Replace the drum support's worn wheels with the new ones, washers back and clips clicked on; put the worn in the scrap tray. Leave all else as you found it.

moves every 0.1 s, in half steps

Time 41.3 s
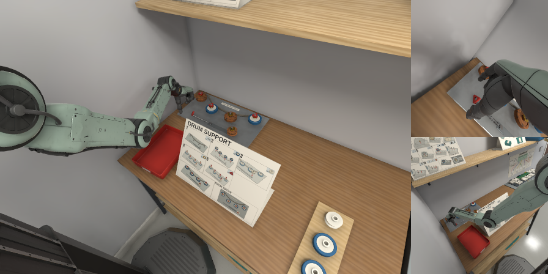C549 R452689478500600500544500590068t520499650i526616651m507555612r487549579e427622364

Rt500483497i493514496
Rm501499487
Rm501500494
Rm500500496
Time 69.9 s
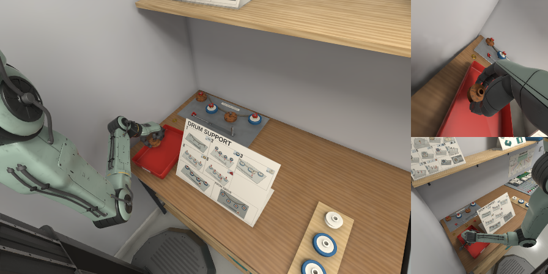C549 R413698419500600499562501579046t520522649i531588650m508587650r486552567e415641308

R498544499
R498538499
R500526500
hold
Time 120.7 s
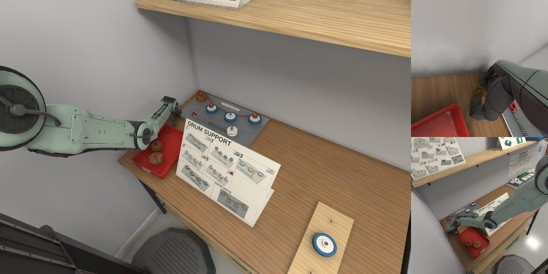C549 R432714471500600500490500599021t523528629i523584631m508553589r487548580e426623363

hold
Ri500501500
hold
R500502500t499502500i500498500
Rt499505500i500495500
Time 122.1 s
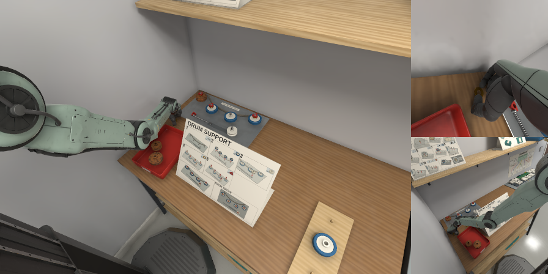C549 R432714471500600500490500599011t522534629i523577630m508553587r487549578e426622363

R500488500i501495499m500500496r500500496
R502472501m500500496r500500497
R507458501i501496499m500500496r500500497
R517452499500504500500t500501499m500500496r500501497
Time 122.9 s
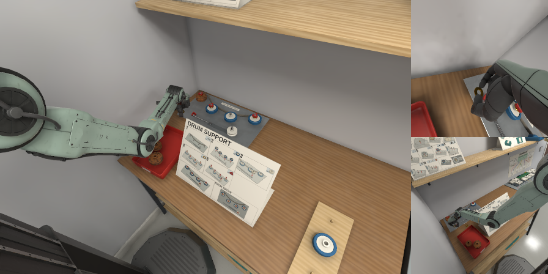C549 R447697471500600501502499600011t522534629i524577631m508553581r487550572e430625358

R599464499498524499500m500501498
R600468498500524500500r500501498
R600472495500524500500i501496498
R600476489498524499500t500502499
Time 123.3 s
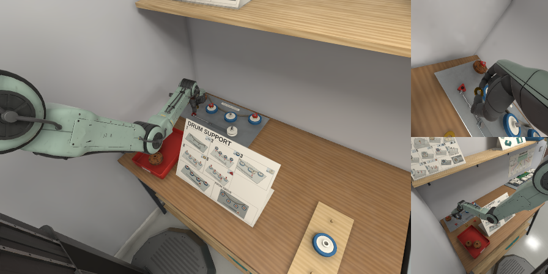C549 R472690470499600500522500597012t522534629i523577631m508554579r487551570e437623360

R601480485498524499500r500500501
R602484483500524497500m500499501r500499501
R602490480500524497500r500499502
R600494476500524500500i500497499m500499502
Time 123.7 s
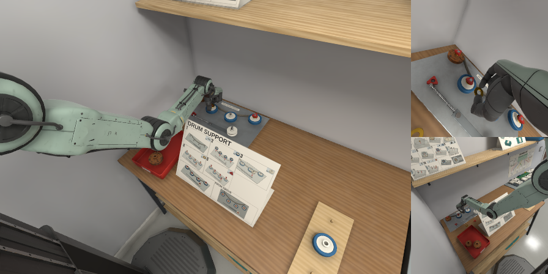C549 R492687466500600500538500592011t523534629i524577631m508553580r487550571e445620361

R600498473500524500500
R597504474501522498500r500500501
R579518476500518497500
R558528482500514497500i501496498
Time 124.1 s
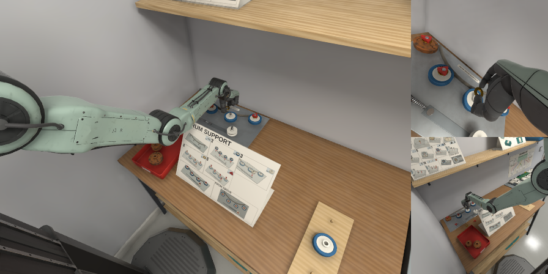C549 R513688461499600500553500585011t523534629i523577631m508552581r487550572e454615362

R532534491498508499500t500504499i501495498m500501499r500500499
R510532498m500501498r500501498
R500520500t500504498m500501498
R497506500501500498500r500501498
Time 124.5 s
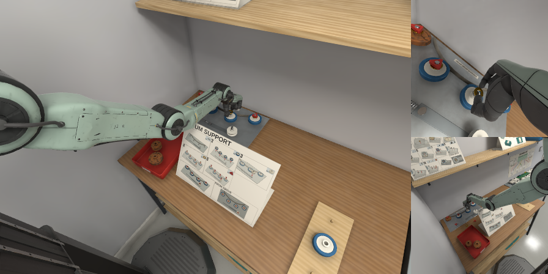C549 R517695459500600500556501583012t522534629i524576631m508554579r487551571e457611364

Rt500503499i500497499r500499500
Rm500499501r500499501
Rm500499502r500499502
R502502501
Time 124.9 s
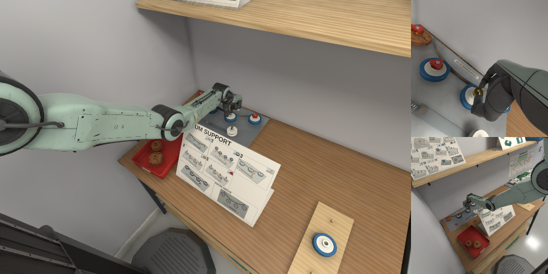C549 R517695459500600500556500583011t522534629i523576631m508553581r487550572e457612364

R503506503
R503508503
R502510501
R500512500
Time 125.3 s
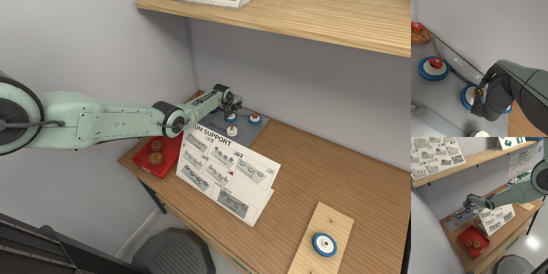C549 R517697460500600500556500583011t522534629i523576631m508553581r487550572e458610366

R500512500
R498514499
R500512500
R500506500
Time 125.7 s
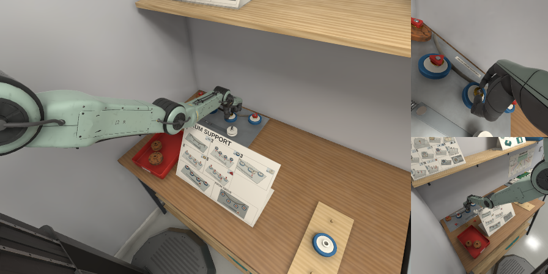C549 R517699460500600500556500583011t522534629i523576631m508553581r487550572e459608367

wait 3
Rt500502499m500500501r500500501
Rt500501500i500499500
Rt500499500i500501500m500500499r500500499
Rm500500499r500500499
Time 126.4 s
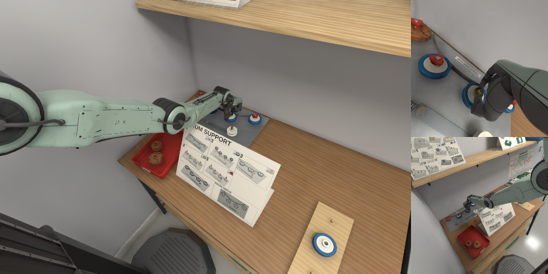C549 R517699460500600500556500583011t522534629i523576631m508553582r487550573e459608367

Rt500498500i500502500
Rt500496500i499505500m500500504r500499503
Rt500494499i499507499m500500506r500499505
Rt500497499m500500506r500499506
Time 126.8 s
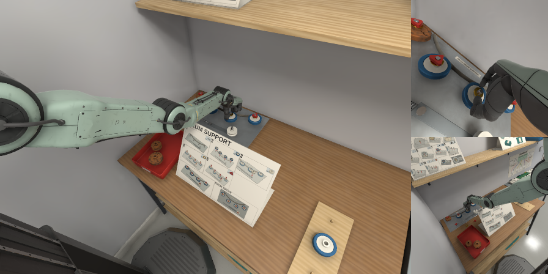C549 R517699460500600500556500583017t522531629i523580631m508552583r487549574e459608367

Rm500500504r500500504
Rm500500503r500500503
R500498500
R500484500
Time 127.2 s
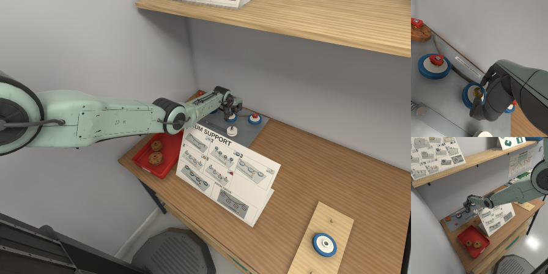C549 R517699460500600500556500583021t522529628i522584630m508552589r487549579e459608367

R499468502
R489456504
R475456507
R447468518500498500500
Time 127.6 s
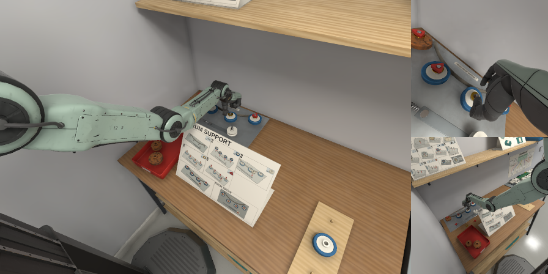C549 R516692460500600500556500583021t522529628i522584630m508552589r487549580e455613363

R421484529500496500500
R404498533499496502500
R399504534499496502500
R400510532500496500500
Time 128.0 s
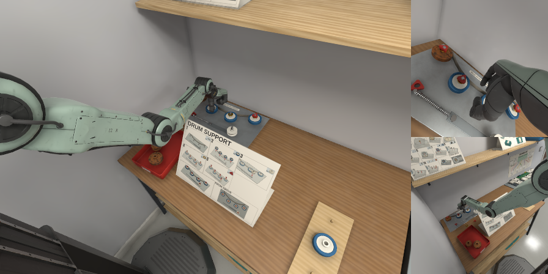C549 R495689467500600500553500585021t522529628i522584630m508552589r487549580e445618363

R400514529500494500500
R400518527500494500500
R400518527500496500500
R400524524500496500500
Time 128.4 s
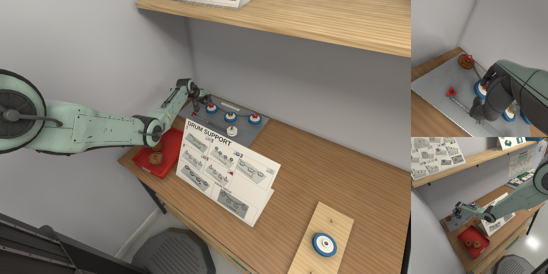C549 R473693474500600500550500586021t522529628i522584630m508552589r487549580e435620365

R402530524500496500500
R418538518500496503500
R437542514502496501500
R467542508
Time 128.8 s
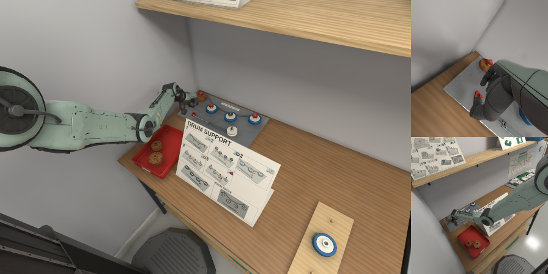C549 R454701478500600500548500588021t522529628i522584630m508552589r487549580e428618368

R489534504
R497520500
hold
hold
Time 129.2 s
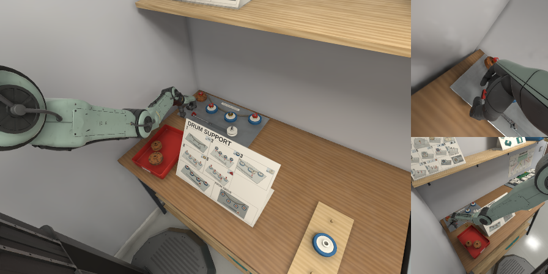C549 R453706478500600500548500588021t522529628i522584630m508552589r487549580e428616371

hold
hold
hold
R502498501
Re501514496
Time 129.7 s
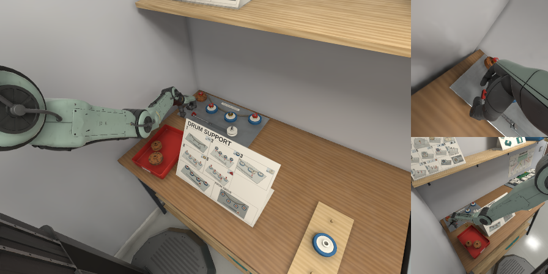C549 R453705479500600500548500588021t522529628i522584630m508552589r487549580e428617371

Re498530490
Re498540487
Re498540487
Re498538490
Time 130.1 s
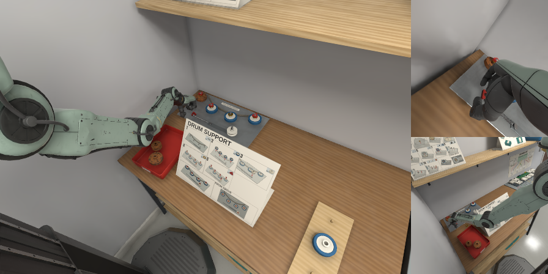C549 R453705478500600500548500588021t522529628i522584630m508552589r487549580e428624368

R500502500e500528494
Re501514498
hold
hold
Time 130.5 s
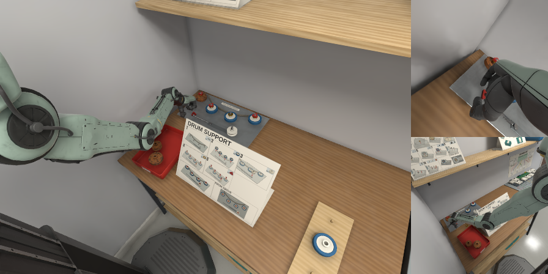C549 R453706478500600500548500588021t522529628i522584630m508552589r487549580e427628367

R504498498499506502500
R508496499500512500500
R514494499500520500500
R520490499500528500500
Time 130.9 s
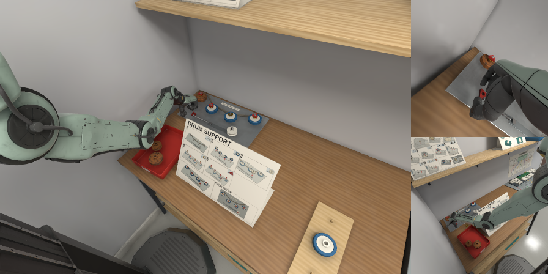C549 R455705478499600500558500582021t522529628i522584630m508552589r487549580e427628368

R524486500500534500500
R523488498498534499500
R521492497498528499500
R517498499498524499500
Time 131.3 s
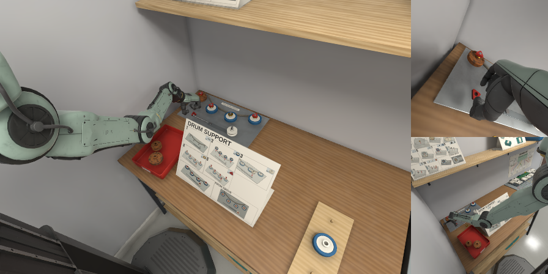C549 R460702478500600500575500566021t522529628i522584630m508552589r487549580e427625372

R511512499498516499500
R504522498500506500500
R501516498
hold
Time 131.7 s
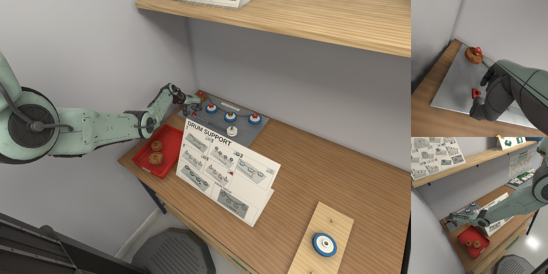C549 R461706478499600500579501562021t522529628i522584630m508552589r487549580e427622375

hold
hold
hold
R500514500500504500500
R501526498500506500500
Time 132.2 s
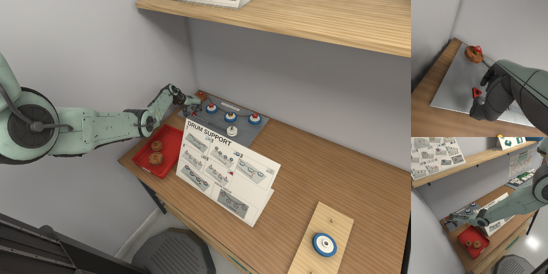C549 R461708477499600500580501560021t522529628i522584630m508552589r487549580e427621376

R500528500
R500526500
R500514500
hold
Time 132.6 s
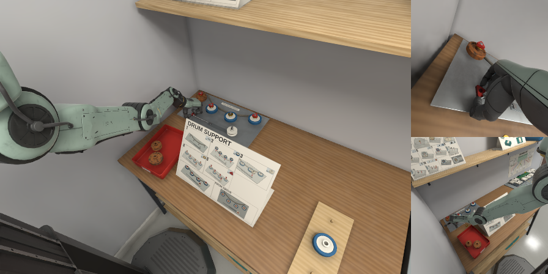C549 R461712478500600500580500560020t522529628i523584630m508552589r487549580e428617380

R498502499
hold
Ri500500501
Rt500501501i500499501
Rt500505500i501496500
Ri501495500
hold
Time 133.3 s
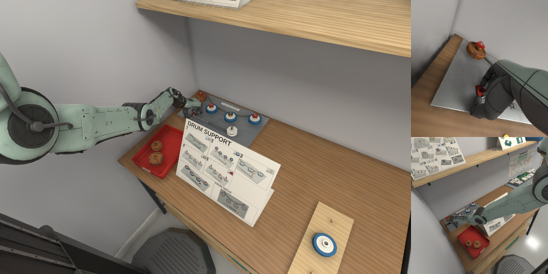C549 R461712478500600500580500560015t522532629i523581630m508552589r487549580e428617379

Ri500496501
Rt500501500i500496501
Rt500498500i500500501
Rt500499499i500499499m500500499r500500499
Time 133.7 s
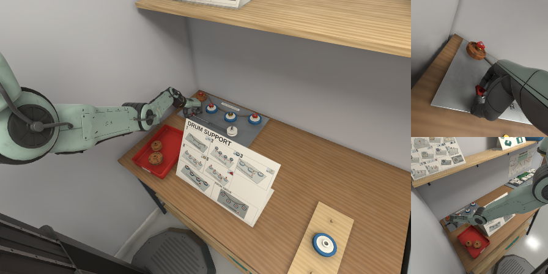C549 R461712478500600500580500560013t522533629i523578631m508552589r487549580e428617379

R501500498t500502499i500498499m500500496r500500496
R500488500t500504499i500496499
R500472500m500500496r500500496
R501460498m500500496r500500497
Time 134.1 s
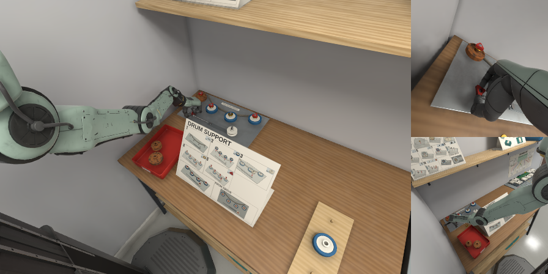C549 R461709478500600500580500560012t522534628i523577630m508552585r487549575e427620377

R507452498500502500500t500503499i500496499m500500496r500500497
R524442497500506500500i501496499m500500496r500501497
R546434493500508500500m500500496r500501497
R570440484498512499500
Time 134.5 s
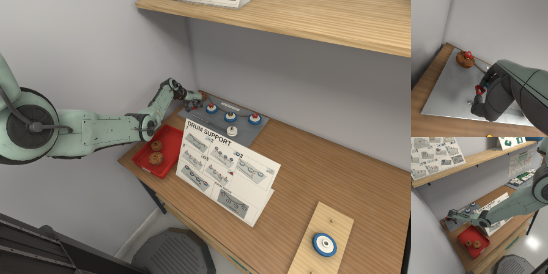C549 R466696477500600500582500557011t522534628i524577631m508553580r487549571e429624372

R585452479497516500500m500501498r500501498
R596468472499518502500
R600480468500518500500
R600490465498518499500
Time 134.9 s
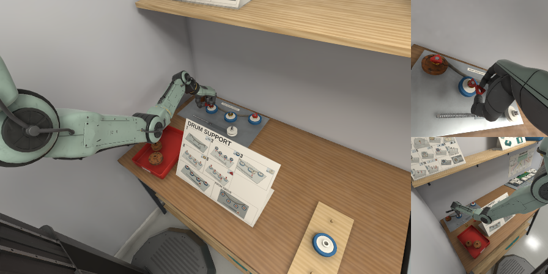C549 R487689471499600500589501546011t522535628i524577631m508553578r487550569e437623371

R598492464498518499500
R598496461500518500500
R592500461501518498500
R576510468500516497500
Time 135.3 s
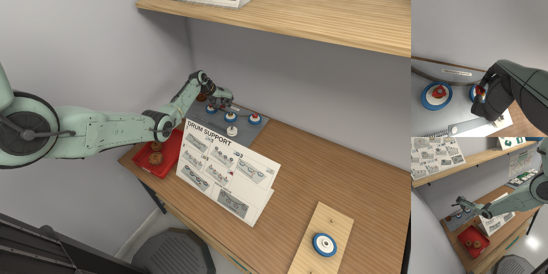C549 R508688462499600500594501533011t522535628i524577631m508554578r487550569e446621370

R554524475498510499500
R526532488500506500500
R508530497
R500518500
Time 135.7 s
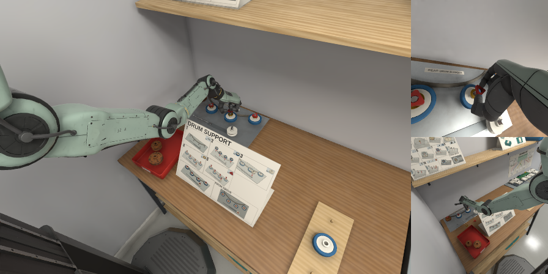C549 R516693459499600500596501528011t522535628i524577631m508554578r487550569e450617372

hold
R500500500
hold
hold
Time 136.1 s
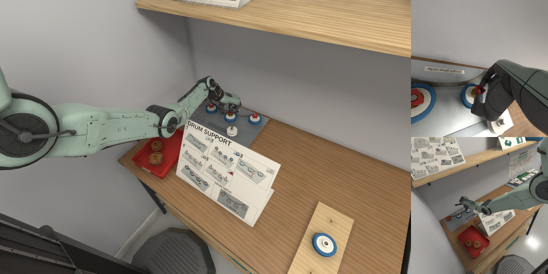C549 R516695459499600500596501528011t522535628i524577631m508554578r487550569e450617372

R500502500
R498504499
R500506497
R501508498
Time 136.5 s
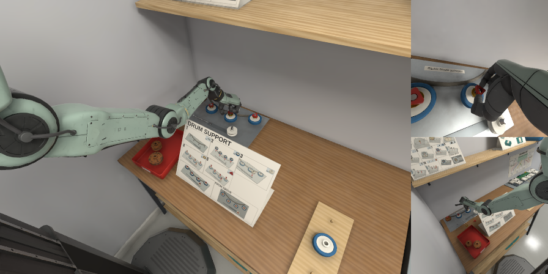C549 R516695459499600500596501528011t522535628i524577631m508554578r487550569e450617372

R500510500
R500510500
R500510500
R500510500
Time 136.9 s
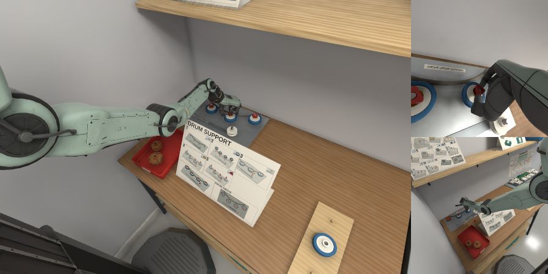C549 R516698459499600500596501528011t522535628i524577631m508554578r487550569e451616373

R498506499
hold
hold
Rt500501500i500496499
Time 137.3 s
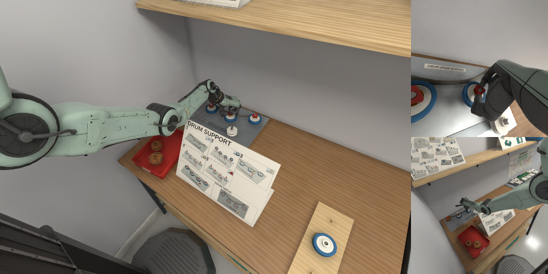C549 R516699459499600500596501528011t523535628i524577631m508554578r487550569e451616373

Ri500499500
R500500500t500499500i500501500
hold
Rt500499500i500501500
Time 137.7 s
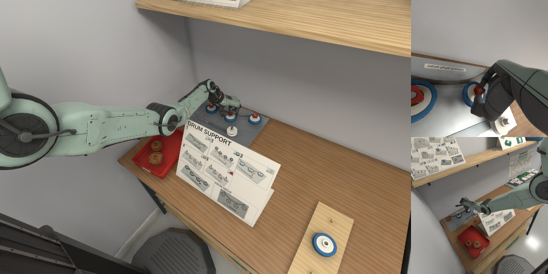C549 R516699459499600500596501528014t523533629i524579631m508554578r487550569e451616373

Rt500499500i500501500
Rt500497500i500502500
hold
R500498500t500499500i500502500m500499502r500499502
R500492500t500501500m500499506r500498506
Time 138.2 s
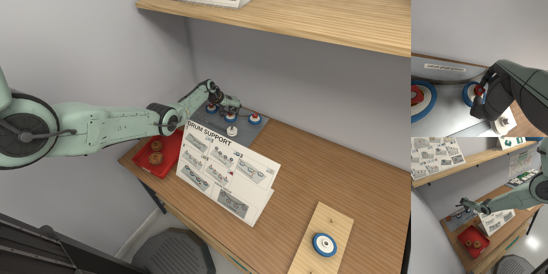C549 R516698459499600500596501528017t522531629i524581631m508553579r487550571e451616373

R500486500m500499508r500499507
R503486500m500500507r500499506
R506490502m500500505r500500504
R504494501m500500503r500500503
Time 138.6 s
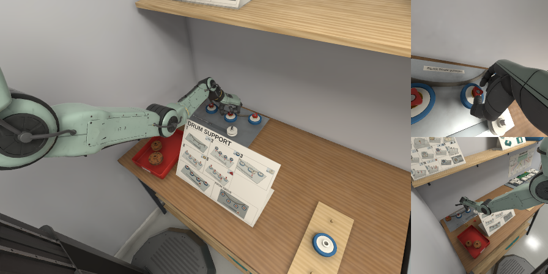C549 R517696459499600500596501528016t522532629i524582631m508552588r487548578e451617372

Rm500500502
R500500500
hold
Rt500501500i500498499
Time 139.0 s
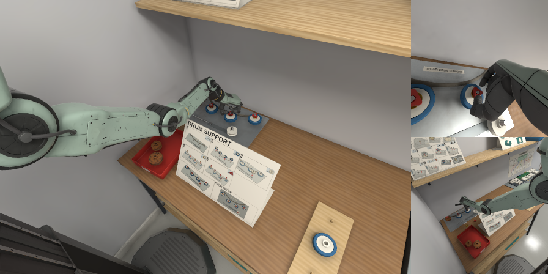C549 R517696459499600500596501528016t522532629i524581631m508552589r487549580e451616372

Rt500505500i500494499
Ri500495500
Ri500495500
Ri501496500
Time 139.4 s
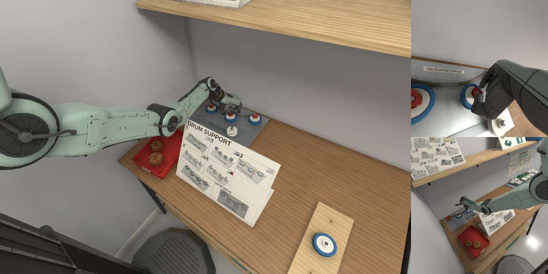C549 R517696459499600500596501528008t523537629i524576631m508552589r487549580e451616372

Ri500497500
Rt500502500
Rt500499500
Rt500501499i501497499m500500499r500500499
Rt499500500i500499500m500500501r500500501
Rt499500500m500500501r500500501
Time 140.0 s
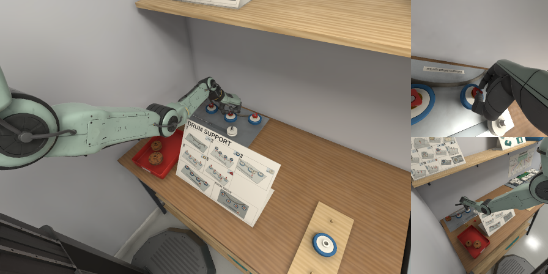C549 R517696459499600500596501528005t522538628i524572630m508552589r487549580e451616372

R500506500t500503499i500498499m500500499r500500499
R500512500t501502500i500501500m500501500r500500499
R500516500
R498520499t500500501m500500501r500500501
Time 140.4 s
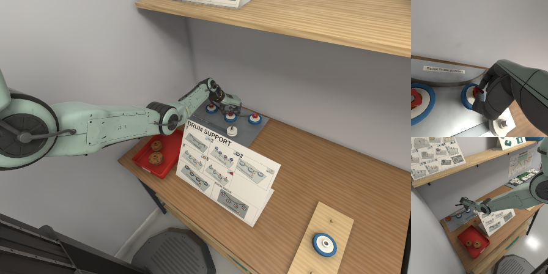C549 R517697459500600500596500528003t522540628i524571629m508553589r487549579e451615373

R497524497i499503502
R498530499i499503503
Ri499501502
Rt501502500i500499501m500500497r500500497
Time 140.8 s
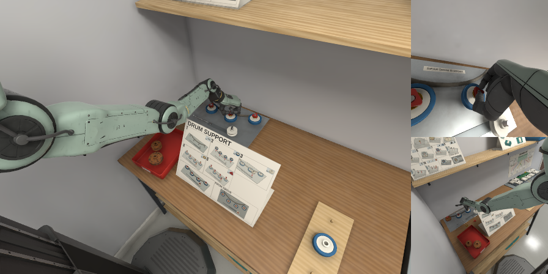C549 R517697459500600501596500528003t521540627i524571628m508552589r487549580e452614374

Rt501504500i500498501m500499496r500500496
Rm500500496
R497524495i500500501m500500497r500500497
R497510495t501499502i499504502m500500499r500500499
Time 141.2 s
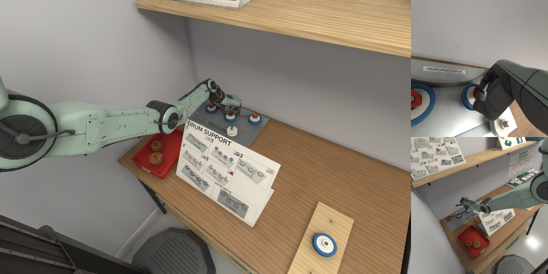C549 R517698459500600501596500528000t522542626i525569628m508552585r487549575e452614374

R497496495t501493503i499509503m500500503r500500502
R498492499t500488503i498512503m500499504r500500505
R498492499t500489503i498511502m500500503
R497494497t500493501m500501502
